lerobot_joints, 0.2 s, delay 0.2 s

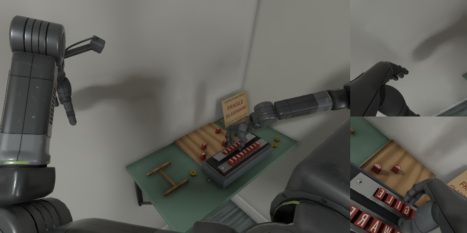R joints 58 67 -84 115 37 -57 64, 421 -292 77, -9 -1 -100, 100 -1 -9, 33, tips 14 23 125, 24 70 125, 6 71 125, -11 43 56, -22 41 51. L joints 75 39 -34 91 51 -104 27, 556 287 414, 0 0 -100, -100 0 0, 96, tips 15 12 123, 21 -106 124, 4 -106 125, -13 -107 122, -28 -104 102. Torso joints 351. Base. Camera 18 349 704, 66 -51 -56, -61 -79 0
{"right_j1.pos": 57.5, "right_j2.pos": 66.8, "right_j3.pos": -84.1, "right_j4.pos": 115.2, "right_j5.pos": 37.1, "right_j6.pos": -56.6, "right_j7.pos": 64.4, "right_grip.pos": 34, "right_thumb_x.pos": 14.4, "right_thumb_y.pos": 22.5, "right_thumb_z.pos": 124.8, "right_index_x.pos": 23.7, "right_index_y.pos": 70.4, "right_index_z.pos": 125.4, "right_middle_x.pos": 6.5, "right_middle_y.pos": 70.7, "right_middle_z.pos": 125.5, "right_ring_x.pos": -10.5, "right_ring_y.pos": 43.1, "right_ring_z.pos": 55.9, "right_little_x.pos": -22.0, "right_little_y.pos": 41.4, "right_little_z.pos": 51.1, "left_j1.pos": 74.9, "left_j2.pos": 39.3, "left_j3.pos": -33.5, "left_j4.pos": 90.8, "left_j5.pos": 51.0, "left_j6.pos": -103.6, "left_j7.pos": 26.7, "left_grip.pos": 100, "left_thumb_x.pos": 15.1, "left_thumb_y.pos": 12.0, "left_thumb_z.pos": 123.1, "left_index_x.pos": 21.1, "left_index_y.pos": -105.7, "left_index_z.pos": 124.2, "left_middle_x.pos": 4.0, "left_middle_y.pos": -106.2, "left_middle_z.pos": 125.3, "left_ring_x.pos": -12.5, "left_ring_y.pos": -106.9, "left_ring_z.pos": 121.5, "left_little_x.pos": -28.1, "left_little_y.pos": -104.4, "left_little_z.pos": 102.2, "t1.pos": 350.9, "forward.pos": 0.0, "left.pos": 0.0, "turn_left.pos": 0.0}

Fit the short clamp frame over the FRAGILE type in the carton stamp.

{"right_j1.pos": 57.6, "right_j2.pos": 66.8, "right_j3.pos": -84.2, "right_j4.pos": 115.2, "right_j5.pos": 37.1, "right_j6.pos": -56.5, "right_j7.pos": 64.5, "right_grip.pos": 39, "right_thumb_x.pos": 14.5, "right_thumb_y.pos": 21.1, "right_thumb_z.pos": 124.8, "right_index_x.pos": 23.8, "right_index_y.pos": 72.8, "right_index_z.pos": 125.4, "right_middle_x.pos": 6.3, "right_middle_y.pos": 73.0, "right_middle_z.pos": 125.5, "right_ring_x.pos": -10.0, "right_ring_y.pos": 41.1, "right_ring_z.pos": 58.4, "right_little_x.pos": -22.0, "right_little_y.pos": 40.9, "right_little_z.pos": 54.1, "left_j1.pos": 74.9, "left_j2.pos": 39.3, "left_j3.pos": -33.5, "left_j4.pos": 90.8, "left_j5.pos": 51.0, "left_j6.pos": -103.5, "left_j7.pos": 26.7, "left_grip.pos": 100, "left_thumb_x.pos": 15.1, "left_thumb_y.pos": 12.0, "left_thumb_z.pos": 123.1, "left_index_x.pos": 21.1, "left_index_y.pos": -105.7, "left_index_z.pos": 124.2, "left_middle_x.pos": 4.0, "left_middle_y.pos": -106.2, "left_middle_z.pos": 125.3, "left_ring_x.pos": -12.5, "left_ring_y.pos": -106.9, "left_ring_z.pos": 121.5, "left_little_x.pos": -28.1, "left_little_y.pos": -104.4, "left_little_z.pos": 102.2, "t1.pos": 351.0, "forward.pos": 0.0, "left.pos": -0.1, "turn_left.pos": 0.0}
